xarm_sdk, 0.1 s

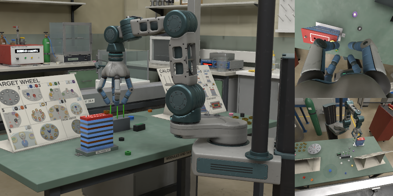R 510 -7 1053, 1 0 -100, -89 -46 0, 43, tips 0 -31 157, 30 0 157, 0 31 158, -30 0 157. Base. Camera -112 1550 1342, 30 -94 -16, -95 -30 1
arm.set_servo_cartesian([509.6, -7.0, 1053.3, -179.7, -0.3, -62.4])
arm.set_gripper_position(226)
arm.move_thumb(0.0, -30.7, 157.0)
arm.move_index(30.1, 0.0, 157.2)
arm.move_middle(0.0, 30.9, 157.9)
arm.move_ring(-30.1, 0.0, 157.0)
base.move(0.0, 0.0, 0.0)

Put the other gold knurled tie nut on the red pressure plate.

arm.set_servo_cartesian([472.7, -59.9, 1054.5, -180.0, -0.2, -51.0])
arm.move_thumb(0.0, -31.5, 156.9)
arm.move_index(31.0, 0.0, 157.3)
arm.move_middle(0.0, 31.0, 157.8)
base.move(0.2, 0.0, 0.0)
